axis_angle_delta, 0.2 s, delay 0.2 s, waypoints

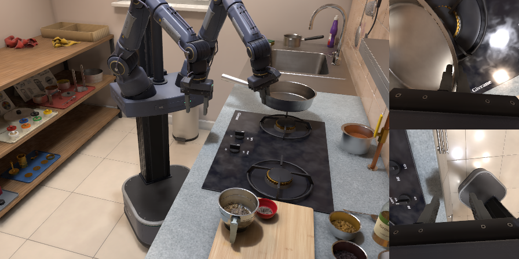R 491 -63 117, 0 0 -100, -71 -71 0, 56. L 522 240 107, 3 27 -96, -8 -96 -27, 7. Base. Camera 1443 -592 652, -76 42 -49, 48 88 1

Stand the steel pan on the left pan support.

right position: 0.1 0.1 0.0; rotation: -0.64 -0.01 0.77 1.0
left position: 2.8 -2.8 0.0; rotation: 0.17 0.02 -0.99 8.1; gripper: 0.0
base: 0.0 0.0 0.0
